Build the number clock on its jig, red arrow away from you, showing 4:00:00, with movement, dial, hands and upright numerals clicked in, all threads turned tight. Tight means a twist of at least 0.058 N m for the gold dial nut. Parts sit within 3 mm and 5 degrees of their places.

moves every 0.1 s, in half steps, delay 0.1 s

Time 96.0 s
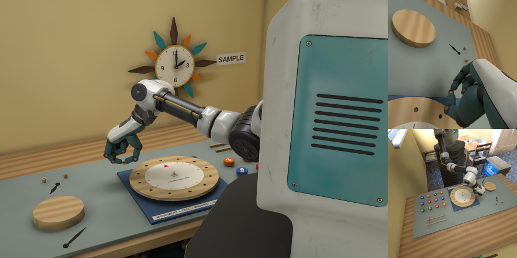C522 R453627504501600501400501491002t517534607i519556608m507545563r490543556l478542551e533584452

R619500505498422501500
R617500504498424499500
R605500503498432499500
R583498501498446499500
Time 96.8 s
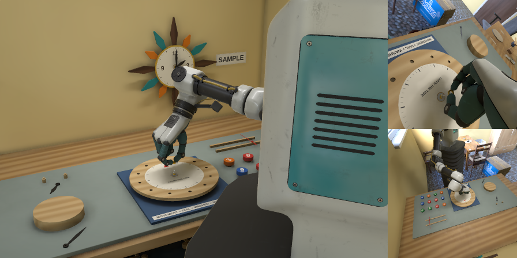C522 R484628505500600500430500428002t517534607i519556608m507545563r490543556l478542551e551573465

hold
R501500496
R501502496502500499500
R501508496
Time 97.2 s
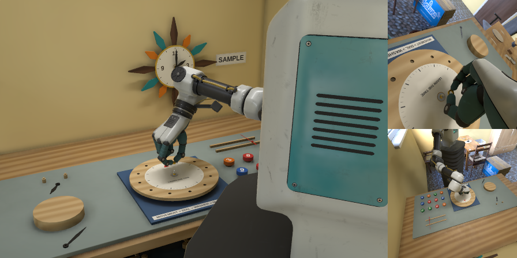C522 R484628505500600500430500428002t517534607i519556608m507545563r490543556l478542551e550573465

R501512496
R501516496
R501514498
R501514498
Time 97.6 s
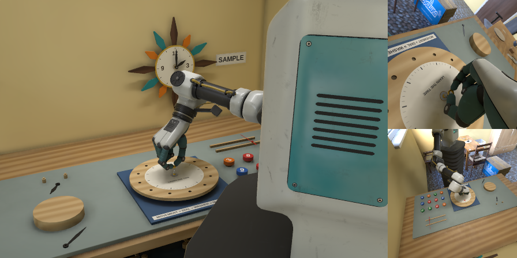C522 R484632505500600500430501428002t517534607i519556608m507545563r490543556l478542551e549574464

R501512496
R501512496
R501510496
R501508498
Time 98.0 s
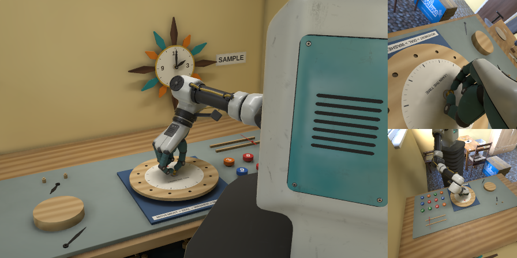C522 R485635505500600500430501428002t517534607i519556608m507545563r490543556l478542551e548575464

R501506498
hold
hold
hold
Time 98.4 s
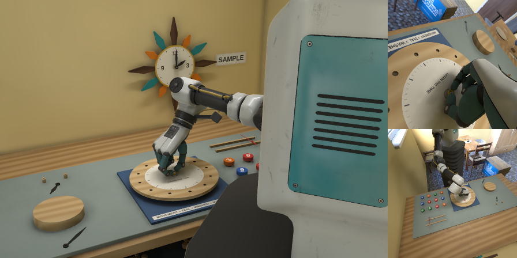C522 R484636505500600501430501428002t517534606i518557608m507545563r490543556l478542551e547576463

R501500498
R501496498
hold
R502498499
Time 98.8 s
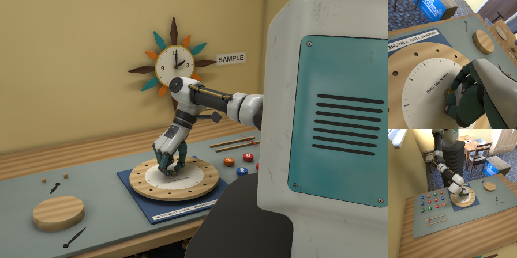C522 R484636505500600501430501428002t517534606i518557608m507545563r490543556l478542551e547576463

R502500499
R502504499
R501504498
R501504498
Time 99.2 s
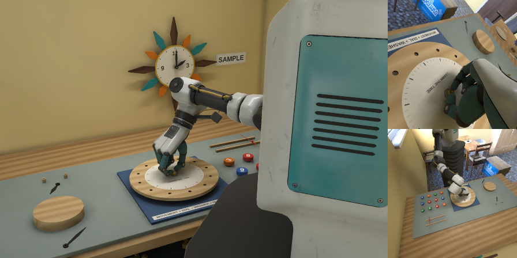C522 R485636506500600501430501428002t517534606i518557608m507545563r490543556l478542551e547576463

hold
hold
R501500498500516500500t501507496i502492496
R501500498500534500500t501508496i502491496
R500500500500562500500
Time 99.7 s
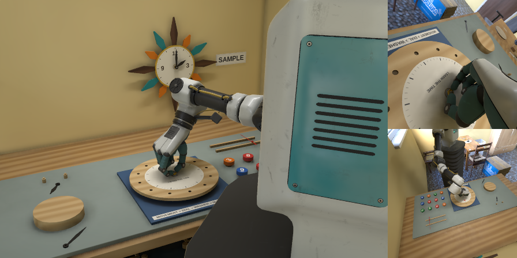C522 R485636506500600501428501430002t518534606i519557608m507545563r490543556l478542551e548576463

R502500501500584500500
R504500499502592501500
R504500499502590501500
R502500499500584500500
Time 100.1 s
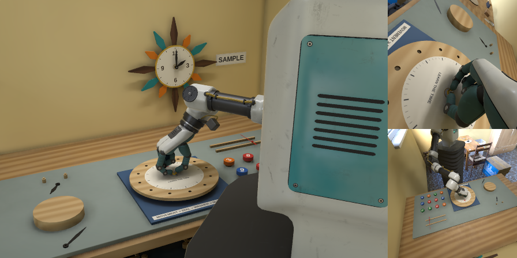C522 R485636506501600501404501473002t518534606i520556608m507545563r490543556l478542551e565576462

R502500499500582500500
R502500499501580502500
R502500499501580502500
R503500497502586501500
